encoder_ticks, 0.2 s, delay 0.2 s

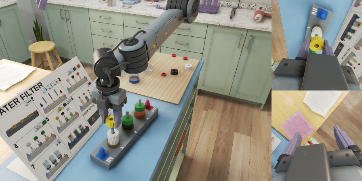R joints -8 2 12 128 23 -92 -17, 429 -382 353, 46 -14 -88, -29 -96 0, 94. L joints 24 10 7 57 -39 -81 52, 545 326 141, 0 0 -100, 39 -92 0, 38. Torso joints 757. Base. Camera 839 780 638, -54 -61 -58, -74 67 -1
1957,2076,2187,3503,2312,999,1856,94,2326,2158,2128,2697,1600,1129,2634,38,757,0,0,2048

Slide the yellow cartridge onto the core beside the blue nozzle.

1957,2075,2187,3503,2312,999,1856,94,2328,2160,2121,2690,1606,1138,2632,28,757,0,0,2048
